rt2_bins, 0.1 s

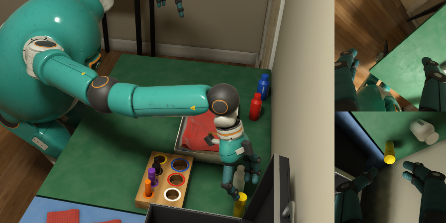R 725 -507 124, 31 -16 -94, 47 88 0, 51, tips 0 -34 145, 12 33 146, -12 33 146. L 381 306 203, 8 0 -100, 70 -71 6, 126, tips 0 75 145, 12 -74 146, -12 -74 146. Base. Camera 677 -1164 847, -16 77 -62, 98 21 0

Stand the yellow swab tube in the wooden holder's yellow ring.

0 128 128 127 128 128 128 152 128 128 128 128 128 128 128 128 128 128 128 128 128 128 128 0 128 128 128 128 128 128 128 128 128 128 128 128
